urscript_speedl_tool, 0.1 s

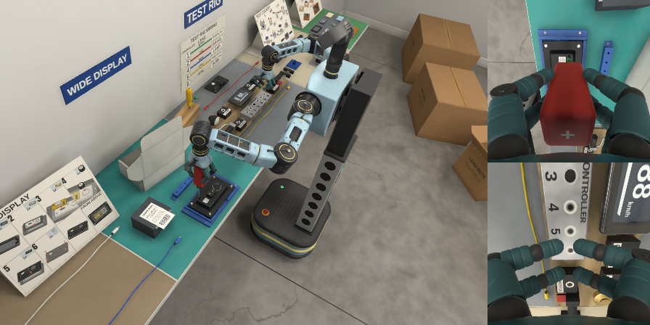R 241 1197 1645, 0 100 0, -87 0 50, 9, tips 19 -13 109, 19 12 109, -19 13 109, -19 -12 109. L -50 1071 886, 1 100 1, -87 0 49, 32, tips 19 24 130, 19 -25 130, -19 -26 131, -19 26 131. Base. Camera 1299, 8 74 67, 99 -11 0

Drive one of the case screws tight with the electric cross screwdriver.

speedl(in_tool([0.000, 0.000, 0.000, 0.00, 0.00, 0.00]), a=5) # right
rq_move(236) # right
set_thumb([0.000, 0.000, 0.000]) # right
set_index([0.000, 0.000, 0.000]) # right
set_middle([0.000, 0.000, 0.000]) # right
set_ring([0.000, 0.000, 0.000]) # right
speedl(in_tool([0.000, 0.000, 0.000, 0.00, 0.00, 0.00]), a=5) # left
rq_move(215) # left
set_thumb([0.000, 0.000, 0.000]) # left
set_index([0.000, 0.000, 0.000]) # left
set_middle([0.000, 0.000, 0.000]) # left
set_ring([0.000, 0.000, 0.000]) # left
set_base([0.000, 0.000, 0.00])
